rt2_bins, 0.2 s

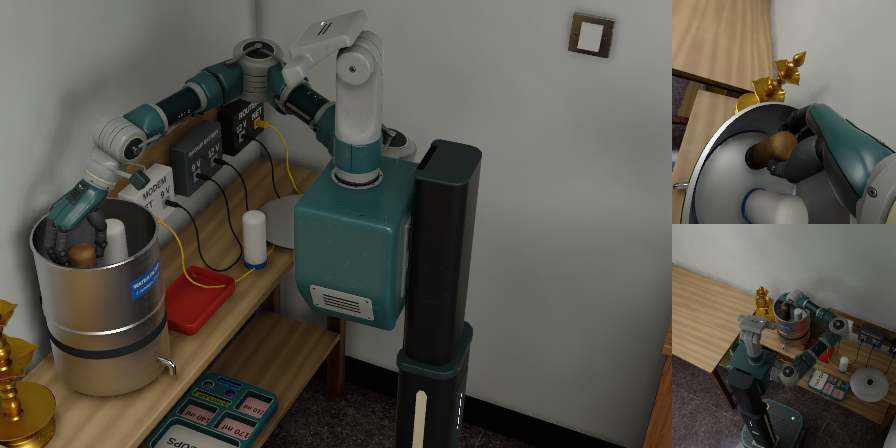R 532 85 280, 0 0 -100, 51 86 0, 44, tips 17 17 125, 22 76 126, 4 77 126, -13 69 122, -28 71 110. Base. Camera -392 1258 1331, 29 -77 -56, -93 -36 1

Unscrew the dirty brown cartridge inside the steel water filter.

0 128 128 127 128 128 106 129 128 126 128 128 130 128 128 130 128 128 131 128 128 131 128 128 128 128
